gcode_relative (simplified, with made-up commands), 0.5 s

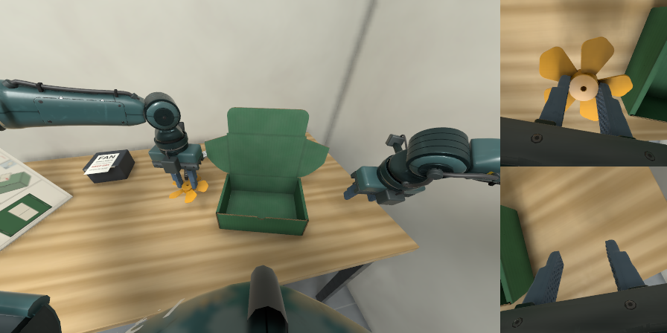R 417 -262 133, 38 -1 -92, -2 -100 0, 50. L 430 206 134, 0 0 -100, -2 -100 0, 31. Base. Head 4 40. Camera 114 6 474, 76 5 -65, 7 -100 0

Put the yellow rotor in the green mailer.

T2 G91 G1 X-37.9 Y-97.1 Z0.3 A0.3 B0.3 C0.0 S0.0
